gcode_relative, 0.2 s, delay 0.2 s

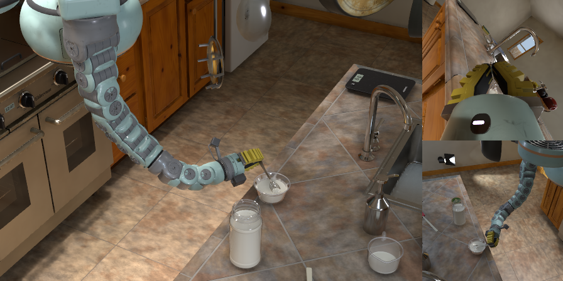R 278 434 90, -26 97 1, 48 12 87, 0. Camera 1857 -135 1290, -80 22 -56, 27 96 -1

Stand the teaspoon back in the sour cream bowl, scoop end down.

G91 G1 X0.1 Y-0.2 Z-0.5
